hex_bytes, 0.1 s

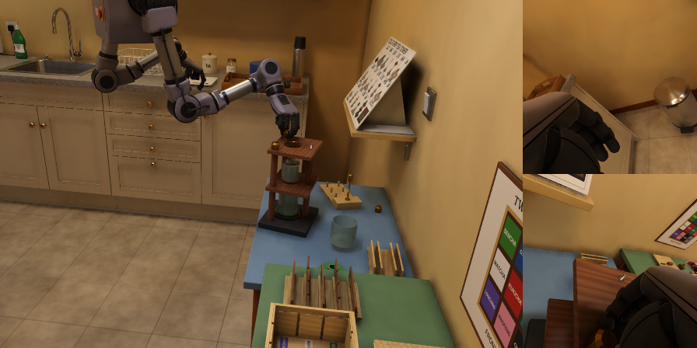R 113 490 1467, -1 100 0, 61 0 -80, 19, tips 15 25 123, 22 61 123, 5 57 122, -11 40 65, -27 38 58. L -280 472 2012, 0 100 6, -89 2 -45, 31, tips 15 -24 125, 23 -70 125, 5 -69 125, -11 -40 66, -27 -37 59. Base. Camera 792, 2 40 91, 100 -5 0

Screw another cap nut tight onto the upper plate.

8147FB7F680080F737FC27FB7E68107FA81E80F80081A8157FF8017EC800800800800800800800800800ADB800800800800800800800800800800800800800800800800800800
